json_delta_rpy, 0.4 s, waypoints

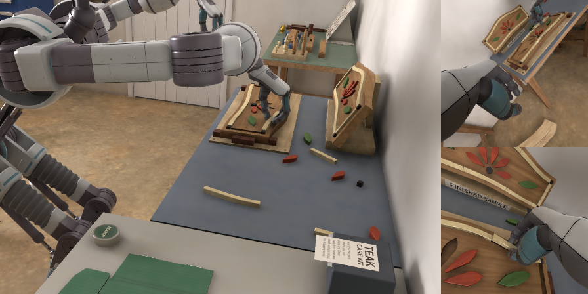R 748 121 60, -1 5 -100, 94 -35 -2, 10, tips 22 44 153, 34 74 154, 9 74 154. L 454 682 175, 0 0 -100, -86 51 0, 19, tips 21 -38 154, 34 -77 155, 9 -77 155. Camera 721 -1272 609, -9 89 -44, 99 12 6

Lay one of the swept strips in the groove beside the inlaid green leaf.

{"right": {"position": {"x": 0.1, "y": 0.0, "z": -0.5}, "grip": 0.07, "index": {"index_x": 0.0, "index_y": 0.1, "index_z": 0.0}, "middle": {"middle_x": 0.0, "middle_y": 0.1, "middle_z": 0.1}}, "left": {"position": {"x": 0.1, "y": -0.1, "z": 0.0}, "thumb": {"thumb_x": 0.0, "thumb_y": -0.1, "thumb_z": 0.0}, "index": {"index_x": 0.1, "index_y": 0.3, "index_z": 0.4}}}
